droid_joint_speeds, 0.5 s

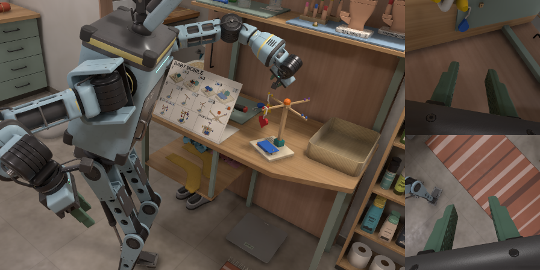R joints 118 141 -83 111 111 -94 121, 116 -609 286, 39 25 -89, 55 -83 1, 42. L joints 123 26 -133 62 -95 101 82, 574 430 268, -17 73 -67, -75 34 57, 36. Torso joints 485. Base. Camera 436 -1163 900, -10 84 -53, 98 17 8

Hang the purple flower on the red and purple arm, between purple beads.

[0.00, 0.00, 0.00, 0.00, 0.00, 0.00, 0.00, 0.62, -0.41, 0.27, 0.17, -0.60, 0.38, 0.01, -0.98, 0.68, 0.000, 0.000, 0.000, 0.000]
